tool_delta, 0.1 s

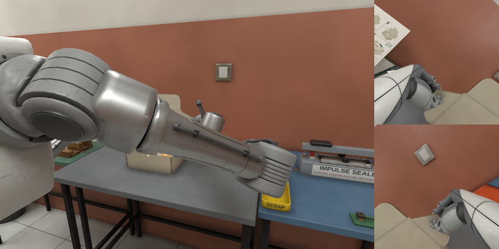R 18 272 983, -68 32 66, 70 0 71, 0, tips 17 43 134, 25 56 135, 7 59 135, -11 62 132. L -267 272 1084, 95 31 9, 9 1 -100, 0, tips 17 -42 134, 25 -57 135, 7 -58 136, -11 -61 132. Base. Camera 1265, -1 28 96, 100 2 0

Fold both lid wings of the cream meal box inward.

R500480499470501509500t501512496i498493497m500496498r500497499 L500520500530499490500t501488496i499506498m499506498r500503499 B500500500
